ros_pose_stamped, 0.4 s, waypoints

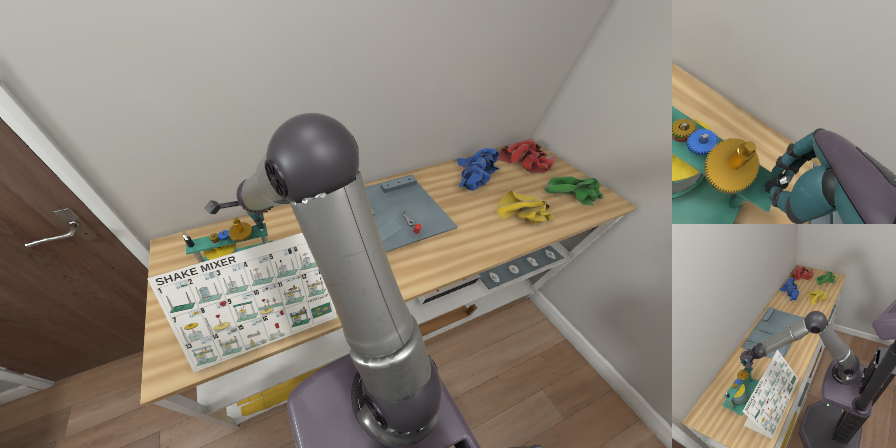R 618 135 210, 1 1 -100, 100 -7 1, 10, tips 16 33 124, 24 57 125, 7 58 125, -10 43 56, -22 42 51. Base. Camera 15 126 833, 61 -25 -75, -37 -93 0
pose: {position: {x: 0.6179, y: 0.1355, z: 0.2102}, orientation: {x: -0.731, y: -0.682, z: -0.009, w: 0.000}}
gripper: {position: 0.0096}
thumb: {thumb_x: 0.0158, thumb_y: 0.0333, thumb_z: 0.1239}
index: {index_x: 0.0242, index_y: 0.0575, index_z: 0.1255}
middle: {middle_x: 0.0065, middle_y: 0.0583, middle_z: 0.1255}
ring: {ring_x: -0.0098, ring_y: 0.0432, ring_z: 0.0559}
little: {little_x: -0.0220, little_y: 0.0419, little_z: 0.0507}
base: {forward: 0.0000, left: 0.0000, turn_left: 0.000}

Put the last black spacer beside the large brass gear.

pose: {position: {x: 0.6179, y: 0.1353, z: 0.2003}, orientation: {x: -0.731, y: -0.682, z: -0.014, w: -0.002}}
gripper: {position: 0.0000}
thumb: {thumb_x: 0.0174, thumb_y: 0.0447, thumb_z: 0.1210}
index: {index_x: 0.0230, index_y: 0.0522, index_z: 0.1235}
middle: {middle_x: 0.0058, middle_y: 0.0530, middle_z: 0.1235}
ring: {ring_x: -0.0099, ring_y: 0.0434, ring_z: 0.0558}
little: {little_x: -0.0215, little_y: 0.0415, little_z: 0.0510}
base: {forward: 0.0000, left: -0.0005, turn_left: 0.000}
